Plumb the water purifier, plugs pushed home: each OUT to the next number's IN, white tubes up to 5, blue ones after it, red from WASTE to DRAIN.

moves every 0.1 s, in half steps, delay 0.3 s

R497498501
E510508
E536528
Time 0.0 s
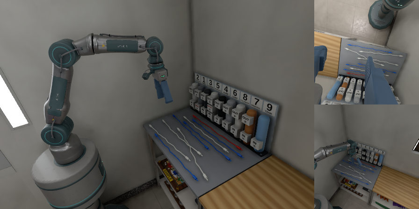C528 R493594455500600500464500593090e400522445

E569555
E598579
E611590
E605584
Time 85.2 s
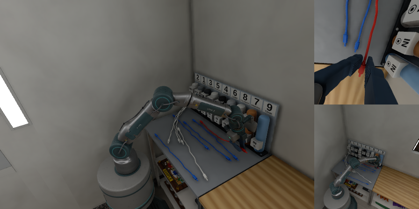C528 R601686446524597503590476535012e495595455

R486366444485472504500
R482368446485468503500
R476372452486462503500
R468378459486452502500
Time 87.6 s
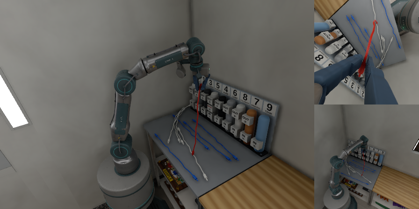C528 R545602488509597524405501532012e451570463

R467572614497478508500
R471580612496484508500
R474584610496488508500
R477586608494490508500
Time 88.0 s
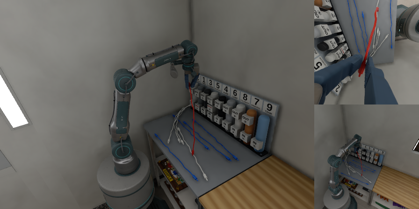C528 R535611513498597523400498503012e449569468

R491594594494502510500
R510604577491516512500
R530614557492532512500
R544622546492542514500
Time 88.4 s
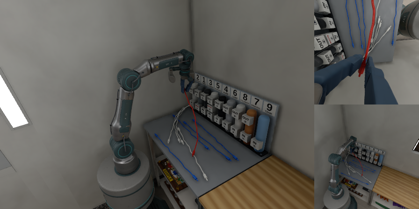C528 R530629535491598518400492494012e453571477

R549624541493548515500
R547622541494550515500
R534608547498554515500
R521596554501560515500
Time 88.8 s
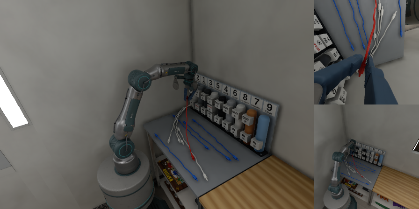C528 R537653548485598514403482518012e466579487

R506580564507564514500
R492570571510568513500
R490560571513568510500
R495556568514562508500
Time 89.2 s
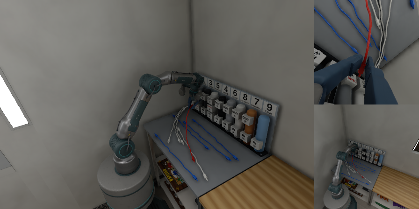C528 R543676559480596520421472554012e479589496

R508548555511546506500
R518538539508530503500
R519524524
R515510511
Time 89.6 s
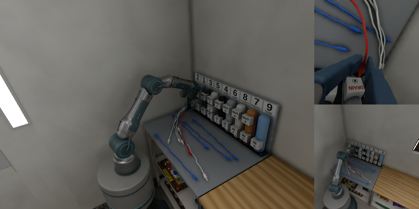C528 R542689573485592536454462580012e480592500

R508502501
hold
hold
hold
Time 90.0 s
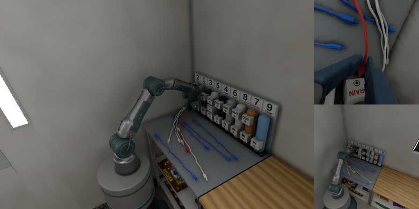C528 R546694578487591539461459583012e483596503

R500498500500502500500
hold
hold
hold
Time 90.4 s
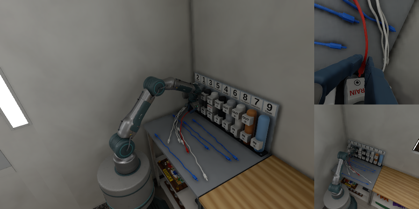C528 R546694578488591539461459583012e483596503

hold
hold
hold
R499496497
R500496496
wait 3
R510496502501500498500
R521494507502502496500
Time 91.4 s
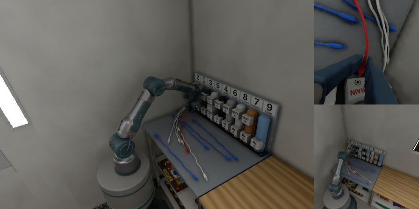C528 R546694578488591539462459583012e484596503

R521496507
R514498504
R510496502
R510494502
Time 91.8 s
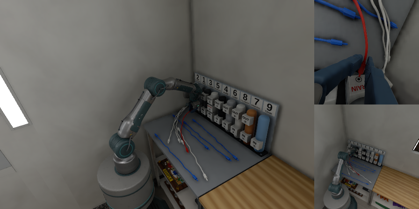C528 R549693579489591540462460583012e484597503

R509496504
R512496503
hold
hold
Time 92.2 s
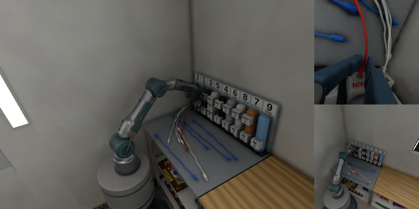C528 R551693580489591539462460583012e486599504

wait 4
R501496498501500498507
R499496497
hold
R497498497
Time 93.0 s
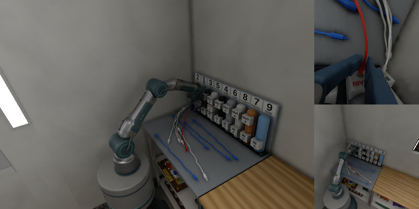C528 R552693580489591539462459583012e487601505

R491500496501502498500
R482502496502502496500
R478504495502502494500
R481506494502502494500
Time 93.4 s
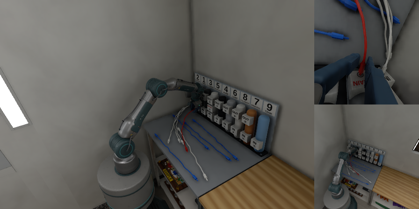C528 R552693580490591540462460583019e487600504

R490504492
R499502493
R508500497
R510498502
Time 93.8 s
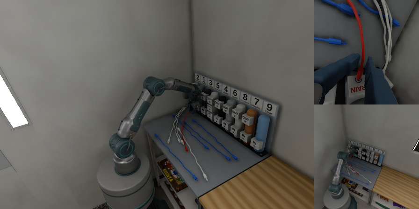C528 R548695580493591541462460583019e483597503

R508498501
hold
R501496498
R501496498503500499487
